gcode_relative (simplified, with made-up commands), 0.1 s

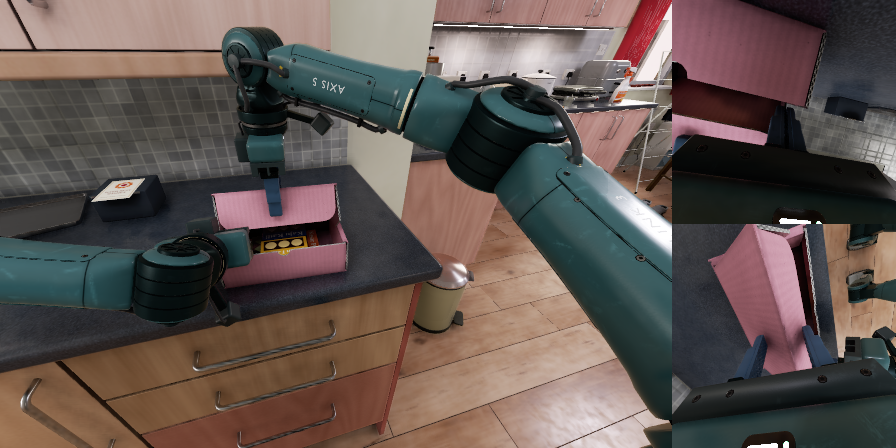R 530 9 144, 8 1 -100, -100 2 -8, 50. L 514 105 90, 92 2 -39, -3 100 -3, 2. Base. Camera 116 -17 356, 82 -16 -55, -19 -98 0

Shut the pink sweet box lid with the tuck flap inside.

T1 G91 G1 X0.0 Y0.0 Z0.0 A0.0 B0.0 C0.0 S51.1
T2 G91 G1 X0.0 Y0.0 Z0.0 A0.0 B0.0 C0.0 S0.0
